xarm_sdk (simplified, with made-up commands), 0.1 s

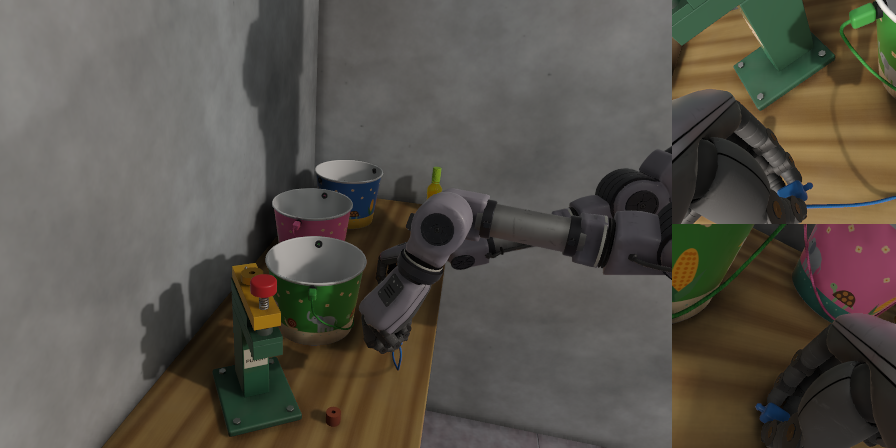R 687 -230 15, 4 5 -100, 85 -53 0, 10, tips 15 33 125, 21 58 125, 5 58 125, -11 40 66, -27 38 59. L 675 77 119, -24 -27 -93, -85 -40 33, 8, tips 15 -32 125, 21 -55 126, 5 -56 125, -12 -43 56, -28 -40 51. Base. Camera 678 787 627, 12 -90 -41, -99 -15 4
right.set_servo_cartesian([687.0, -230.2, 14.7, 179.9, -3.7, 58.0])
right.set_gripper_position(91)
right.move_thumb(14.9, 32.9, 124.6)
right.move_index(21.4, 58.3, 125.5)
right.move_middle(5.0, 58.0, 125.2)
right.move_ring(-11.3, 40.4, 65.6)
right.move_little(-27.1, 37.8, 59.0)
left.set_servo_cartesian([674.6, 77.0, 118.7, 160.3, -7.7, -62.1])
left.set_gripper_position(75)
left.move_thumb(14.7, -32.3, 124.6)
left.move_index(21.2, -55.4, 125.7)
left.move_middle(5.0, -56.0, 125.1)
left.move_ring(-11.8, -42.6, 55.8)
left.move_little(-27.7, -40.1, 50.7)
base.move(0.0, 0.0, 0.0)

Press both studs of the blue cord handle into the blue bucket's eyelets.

right.set_servo_cartesian([686.2, -230.2, 13.5, 180.0, -3.8, 57.9])
right.set_gripper_position(0)
right.move_thumb(16.9, 54.9, 116.6)
right.move_index(20.4, 47.3, 121.5)
right.move_middle(5.0, 49.0, 120.2)
right.move_ring(-11.3, 40.4, 63.1)
right.move_little(-27.1, 37.8, 56.0)
left.set_servo_cartesian([674.3, 77.1, 118.6, 160.2, -7.6, -62.1])
left.set_gripper_position(0)
left.move_thumb(17.7, -55.7, 115.9)
left.move_index(20.2, -43.2, 120.9)
left.move_middle(5.0, -45.3, 120.0)
left.move_ring(-11.6, -42.7, 55.7)
left.move_little(-27.4, -39.7, 50.9)
base.move(0.0, -0.1, 0.0)
